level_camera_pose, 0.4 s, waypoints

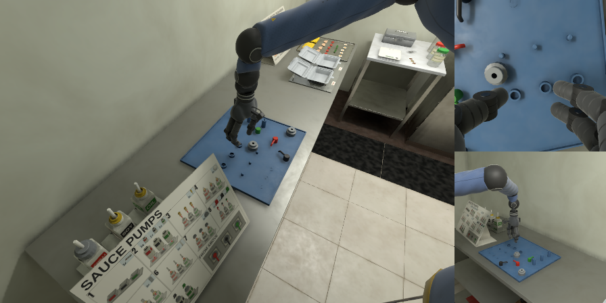R 64 602 636, 0 100 1, -76 1 -65, 56, tips 0 -40 176, 15 38 178, -15 38 178. Base. Camera 729, 0 74 67, 100 -1 0
R516650409500600501424501435056t500500500i500500500m500500500 B500500500

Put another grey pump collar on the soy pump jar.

R531663421501600501434501425056m500499500
